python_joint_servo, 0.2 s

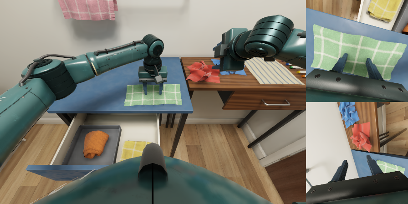R joints 86 59 -76 121 49 -76 -26, 540 -234 354, 77 0 -64, -64 0 -77, 56. L joints 81 7 -83 66 80 -91 -121, 530 -2 194, 0 -1 -100, 0 100 -1, 56. Torso joints 292. Base. Head 0 48. Camera 108 0 593, 67 0 -74, 0 -100 0
right.servo_j([1.498, 1.035, -1.325, 2.120, 0.859, -1.329, -0.453])
right.gripper.move(0.056)
left.servo_j([1.420, 0.123, -1.455, 1.159, 1.398, -1.584, -2.113])
left.gripper.move(0.056)
torso.move(0.292)
base.move(0.000, 0.000, 0.000)
head.move(-0.002, 0.838)

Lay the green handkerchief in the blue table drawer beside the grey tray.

left.servo_j([1.411, 0.122, -1.458, 1.156, 1.392, -1.577, -2.115])
head.move(-0.002, 0.837)
